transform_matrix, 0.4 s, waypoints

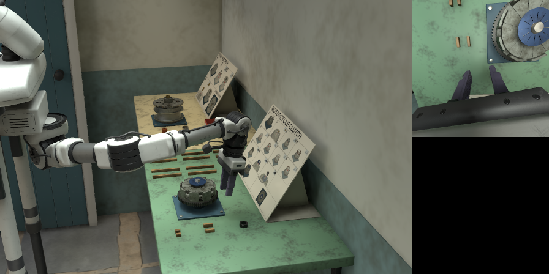R 791 -150 113, -16 -3 -99, -18 98 0, 37. Base. Camera 483 -1480 848, 17 91 -38, 98 -18 -1
matrix: -0.971 -0.175 -0.163 0.791 -0.173 0.985 -0.027 -0.150 0.165 0.002 -0.986 0.113; gripper: 0.037
base: 0.000 0.000 0.000

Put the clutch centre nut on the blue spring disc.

matrix: -0.952 0.279 -0.127 0.803 0.276 0.960 0.041 -0.162 0.133 0.004 -0.991 0.104
